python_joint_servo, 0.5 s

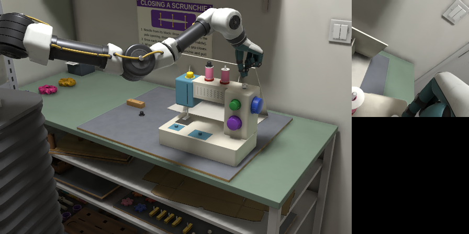R joints 51 52 52 30 -75 3, 488 -715 1114, 0 0 -100, 82 -58 0, 0, tips 15 37 125, 17 49 125, 6 43 73, -10 40 65, -22 39 58. Torso joints 431. Base. Camera -835 -962 1570, 85 33 -42, 35 -94 -2
arm.servo_j([0.897, 0.910, 0.905, 0.521, -1.308, 0.060])
arm.gripper.move(0.000)
arm.move_thumb(0.015, 0.037, 0.125)
arm.move_index(0.017, 0.049, 0.125)
arm.move_middle(0.006, 0.043, 0.073)
arm.move_ring(-0.010, 0.040, 0.065)
arm.move_little(-0.022, 0.039, 0.058)
torso.move(0.431)
base.move(0.000, 0.000, 0.000)

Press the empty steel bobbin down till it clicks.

arm.servo_j([0.986, 0.859, 0.729, 0.458, -1.251, -0.014])
arm.move_thumb(0.015, 0.041, 0.124)
arm.move_index(0.017, 0.050, 0.125)
arm.move_ring(-0.010, 0.040, 0.064)
arm.move_little(-0.021, 0.040, 0.058)
